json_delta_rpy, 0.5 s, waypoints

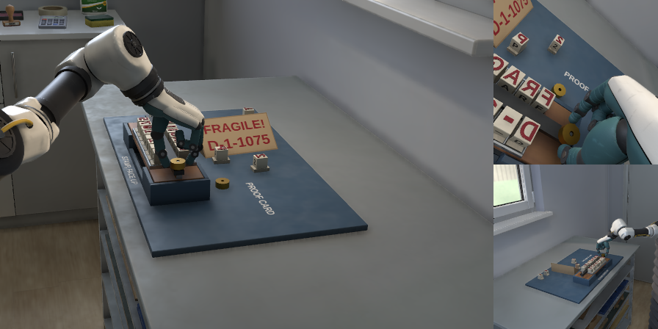R 345 -403 86, 0 0 -100, 77 -64 0, 18, tips 15 24 125, 18 67 126, 7 45 69, -10 42 61, -22 40 56. Base. Camera -491 -1035 548, 79 46 -41, 53 -85 5

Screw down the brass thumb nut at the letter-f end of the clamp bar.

{"arm": {"position": {"x": -0.1, "y": 0.1, "z": 0.1}, "grip": 0.00, "thumb": {"thumb_x": -8.5, "thumb_y": 15.4, "thumb_z": -0.8}, "index": {"index_x": 9.3, "index_y": -15.2, "index_z": -1.8}, "middle": {"middle_x": 0.0, "middle_y": -0.1, "middle_z": -0.9}, "ring": {"ring_x": 0.0, "ring_y": 0.0, "ring_z": 0.1}, "little": {"little_x": 0.5, "little_y": 0.0, "little_z": -0.8}}}
